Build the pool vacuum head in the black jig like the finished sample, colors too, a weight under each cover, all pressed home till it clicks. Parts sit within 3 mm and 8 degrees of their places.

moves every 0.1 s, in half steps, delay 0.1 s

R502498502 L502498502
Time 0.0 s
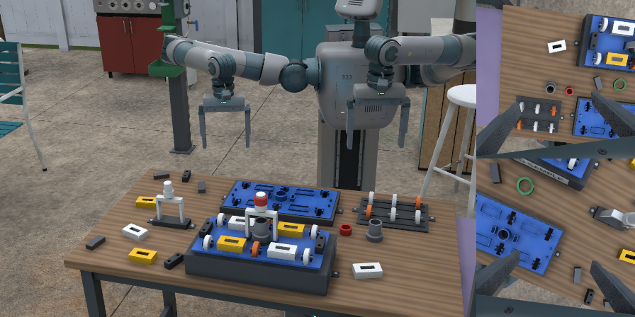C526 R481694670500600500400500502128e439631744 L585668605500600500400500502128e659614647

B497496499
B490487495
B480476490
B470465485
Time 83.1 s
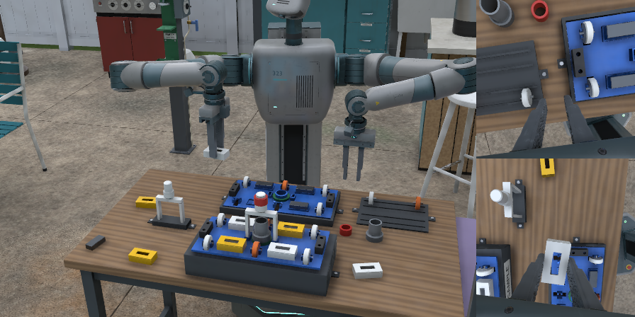C526 R478698670499600499540501592040e401640704 L589727668499600500404499528032e673642677

R629518573500492498500 L586528477
R623536572500492498500 L551524487
R616556566500492498500
R601580559502492498500e586528420
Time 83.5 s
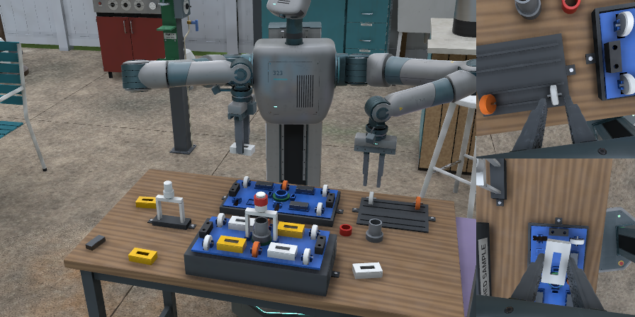C526 R499703681499600499536501593040e415638690 L601731665499600500404499528032e682646685

R586600550502492498500
R564618540501492496500
R546626529501492496500
R525616519500492498500
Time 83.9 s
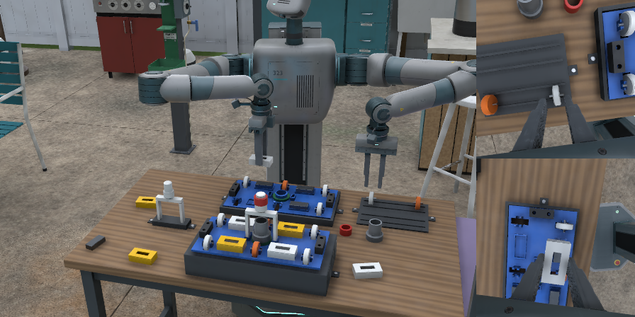C526 R511721688499600500532500595040e427648679 L601732665500600500404500528032e682646685

R514596513500492498500
R505560507
hold
hold
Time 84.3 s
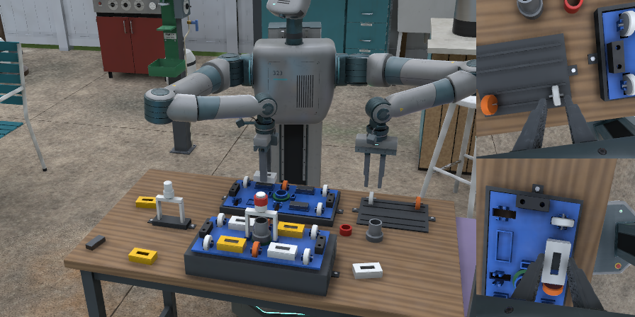C526 R513734689500600501529499596040e429659677 L601732665500600500404500528032e681646685

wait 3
L498498502
R496500501 L495498503
L493498503
hold
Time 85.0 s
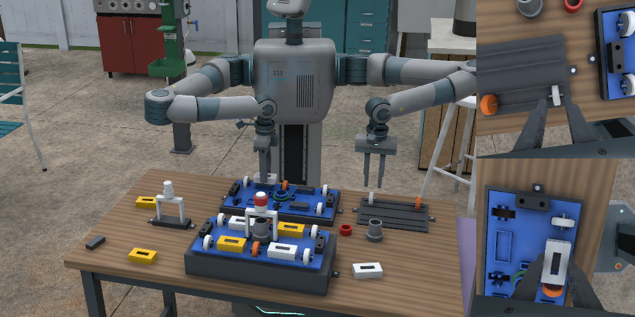C526 R513734689500600500528500596040e429659677 L600732665500600500404500528032e681646685

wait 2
L500498502
hold
R498506502504500501500e502498498 L500504502
R498522498510498502500 L502516502
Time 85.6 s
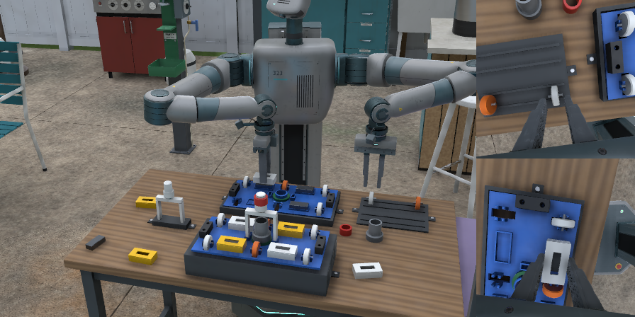C526 R513734689500600501528499596040e429659677 L600732665500600500404500528032e681646684

R499530496514498503500 L502526502500498500500
R500530498 L502534502
R498520502 L500534502
R497510508 L499530504
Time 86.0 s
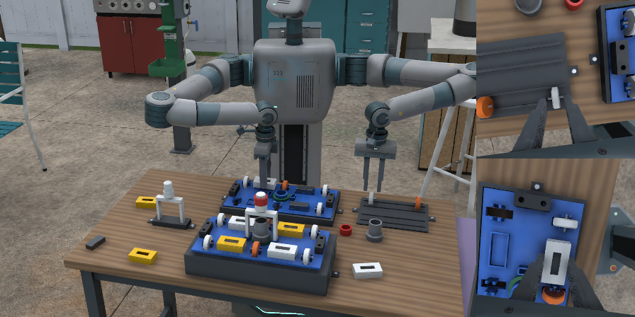C526 R513739688499600507528494596040e429662677 L601737665500600500404500527032e681649684

R494504509496500499500 L500520502
R494504509492500499500
R497510506488500498500 L498502502
R499514504490500498500
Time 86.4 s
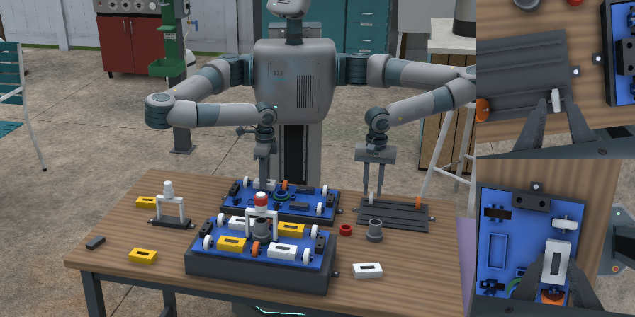C526 R512740689499600503528497596040e429663677 L601740665500600500404500527032e681650684

R500520502492500499500
R500528502
R500530502
hold
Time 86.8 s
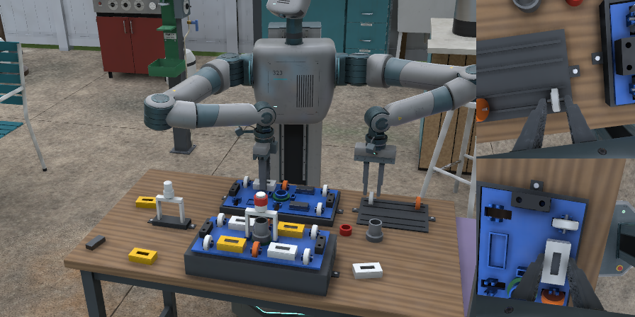C526 R512741689500600500528500596040e429664678 L601739666500600500404500527032e681650684

R500522502
R500508502
R500500502
hold
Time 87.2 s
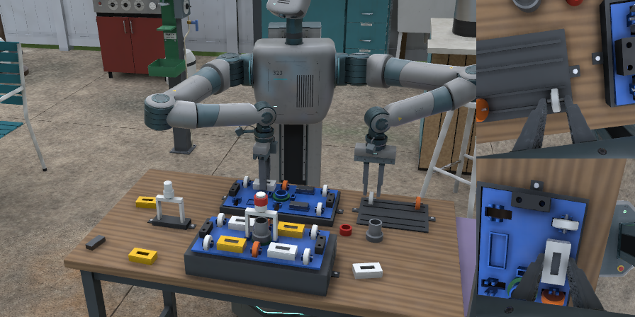C526 R512741689500600500528500596040e429664678 L601740665500600500404500527032e681651683

hold
hold
hold
hold
R500500502500500500515 L500500502500500500468
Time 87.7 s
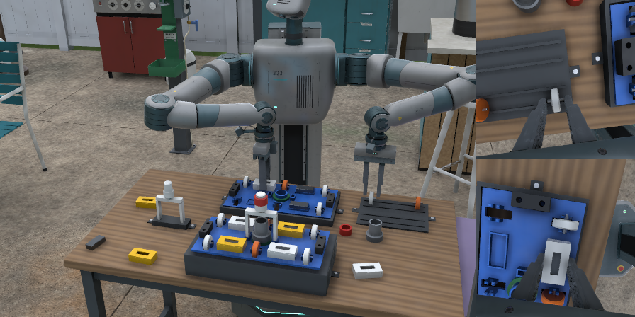C526 R512741689500600500528500596040e429664678 L601740665500600500404500527032e681650684

hold
hold
hold
hold
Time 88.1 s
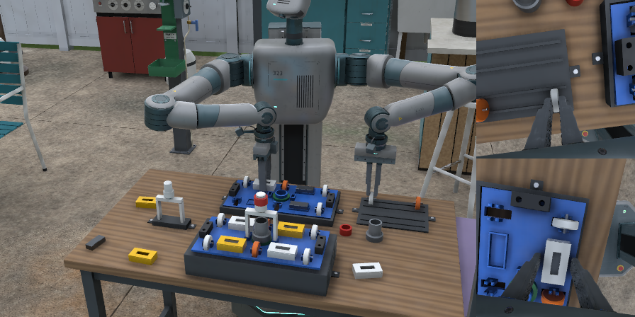C526 R512741689500600500528500596055e429664678 L601740665500600500404500527013e681650684

hold
R500478502 L498482502e494486497
R498454502 L496464501
R490420498500492500500 L475438502
R479398492500484500500e476418518 L449424503
R459388482500476500500 L414424502e425448441
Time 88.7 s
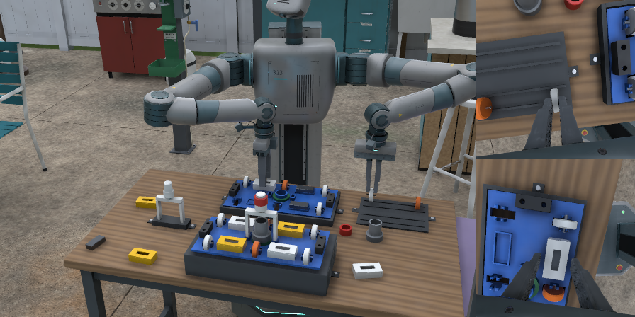C526 R512733689500600500526500597055e427656679 L599734665499600500404499527013e679645682

R436390470500474500500 L387438504e398446424
R414402458500472500500 L369454504e378454414
R399418451500472500500 L361466503
R390436445500472500500 L359476504
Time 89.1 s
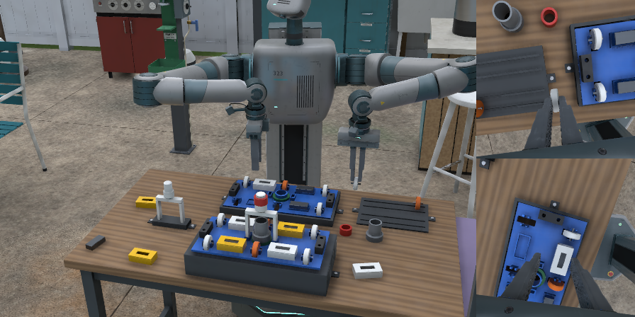C526 R501715683500600500511500599055e415644689 L581724665500600500404500527013e660637669

R383450442500472502500 L361482505
R379460439500470502500 L361486505
R377468439500470502500 L361490505e357486449
R375476438500470502500 L359492503
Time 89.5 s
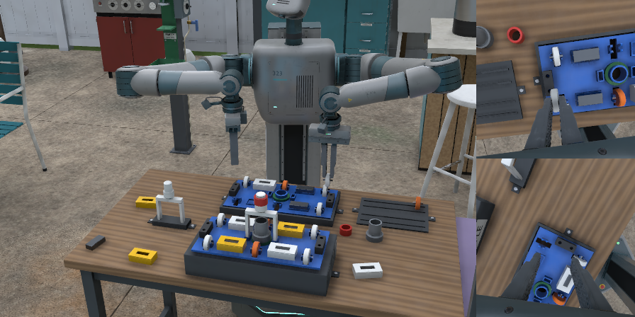C526 R482707673500600500495500600055e401644703 L558721666500600500404500527013e637634658

R375482436500472502500e449510566 L359494503
R375488436498472502500 L361496503
R375490436498472502500 L361498503500502502500
R375496436498470502500 L363500503
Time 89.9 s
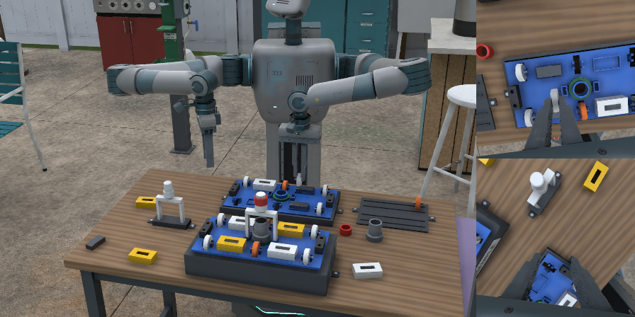C526 R461704662501600500478500598055e393647714 L534720666500600500404500527013e613633653

R376498434500470502500 L361502505
R376500434500470502500 L361506503e363512503
R378502435500472502500 L363512503498500502500
R378506435498472502500e494506509 L365520504
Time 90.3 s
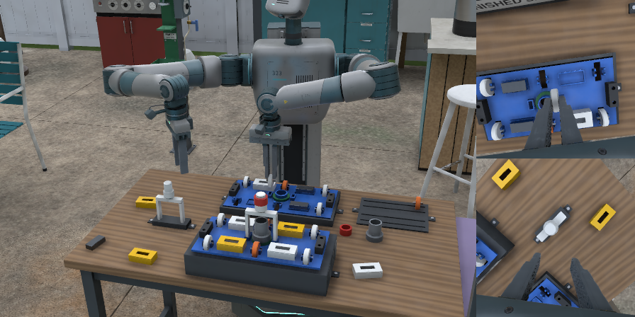C526 R440704651501600501462499593055e390649719 L511721666500600501404500528013e590635653

R377508437498472502500 L371530503
R377512437498470502500 L398542503
R378518435497470504500 L429548501
R380524435497470504500 L463536501
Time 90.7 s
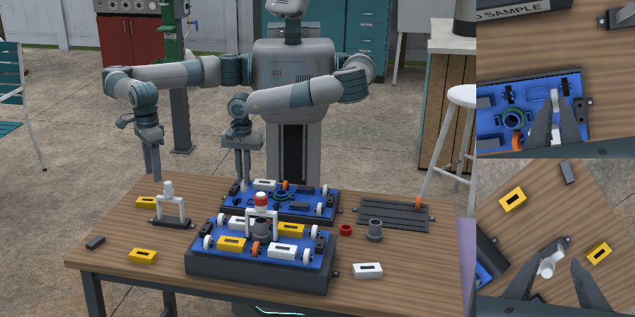C526 R419706641501600501448500585055e390650719 L490726667501600500404501528013e571641656

R382530434497472504500
R386540436500472502500
R387550439500472502500
R392564444498470502500
